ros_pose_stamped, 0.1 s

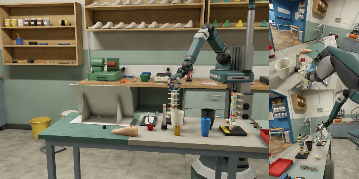R 590 404 228, 8 53 -84, 99 5 12, 26, tips 15 18 125, 15 74 126, 6 44 70. Base. Camera 1043 2078 546, -11 -98 -18, -99 11 0
pose: {position: {x: 0.5896, y: 0.4037, z: 0.2277}, orientation: {x: -0.651, y: -0.706, z: -0.232, w: 0.157}}
gripper: {position: 0.0256}
thumb: {thumb_x: 0.0153, thumb_y: 0.0183, thumb_z: 0.1246}
index: {index_x: 0.0151, index_y: 0.0738, index_z: 0.1256}
middle: {middle_x: 0.0064, middle_y: 0.0440, middle_z: 0.0697}
base: {forward: 0.0000, left: 0.0000, turn_left: 0.000}

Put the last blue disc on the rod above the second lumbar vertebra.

pose: {position: {x: 0.5896, y: 0.4036, z: 0.2282}, orientation: {x: -0.650, y: -0.706, z: -0.232, w: 0.158}}
gripper: {position: 0.0414}
thumb: {thumb_x: 0.0153, thumb_y: 0.0081, thumb_z: 0.1245}
index: {index_x: 0.0151, index_y: 0.0858, index_z: 0.1256}
middle: {middle_x: 0.0064, middle_y: 0.0440, middle_z: 0.0727}
